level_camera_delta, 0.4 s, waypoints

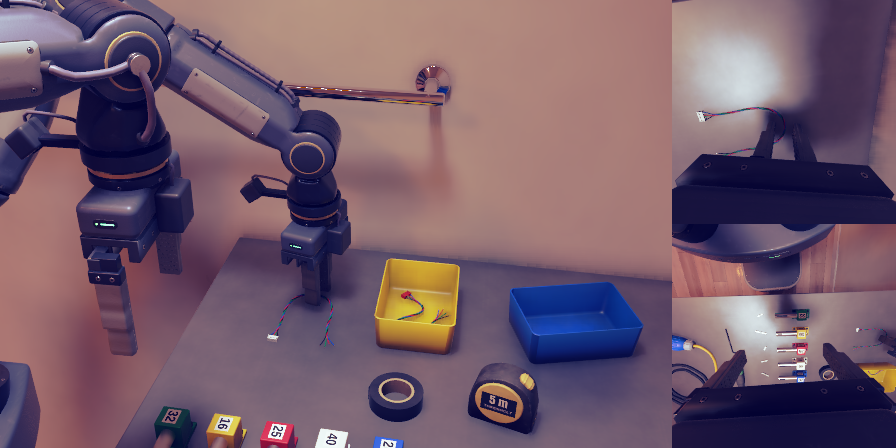R -165 397 557, 0 100 0, 14 0 99, 110. L -26 616 885, 2 100 4, 41 -5 91, 24. Camera 629, 0 50 87, 100 0 0

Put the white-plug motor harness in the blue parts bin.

R500500500500500500500 L500502499500500500476
